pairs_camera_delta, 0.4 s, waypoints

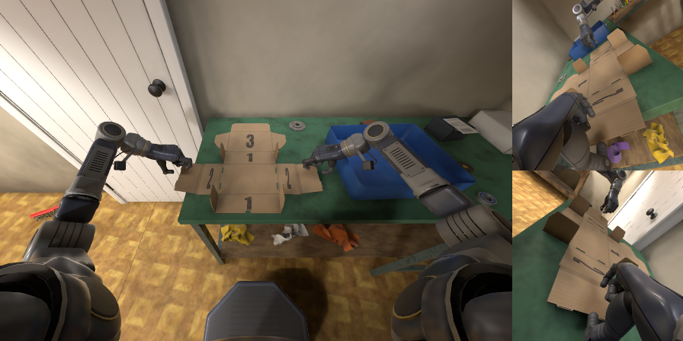R 231 5 673, -13 61 78, -97 -24 3, 30, tips 16 16 107, 16 78 107, 6 44 74, -10 40 66, -22 39 59. L -293 3 668, 17 61 78, -96 27 0, 29, tips 16 -16 107, 16 -78 108, 6 -44 74, -10 -40 66, -22 -39 60. Base. Head 0 50. Camera 554, 0 -64 -77

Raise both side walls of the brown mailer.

R: position x=+1 y=+10 z=+12 rotation rx=-0.1 ry=-0.6 rz=+0.5 grip=-1 thumb thumb_x=+0 thumb_y=+0 thumb_z=+0 index index_x=+0 index_y=+0 index_z=+0 middle middle_x=+0 middle_y=+0 middle_z=+0 ring ring_x=+0 ring_y=+0 ring_z=+0 little little_x=+0 little_y=+0 little_z=+0 | L: position x=+4 y=+8 z=+11 rotation rx=+0.8 ry=+1.0 rz=-0.8 grip=-1 thumb thumb_x=+0 thumb_y=+0 thumb_z=+0 index index_x=+0 index_y=-1 index_z=+0 middle middle_x=+0 middle_y=+1 middle_z=+0 ring ring_x=-1 ring_y=+0 ring_z=+0 little little_x=+0 little_y=+0 little_z=+0 | base forward=+0 left=+0 turn_left=+0.0
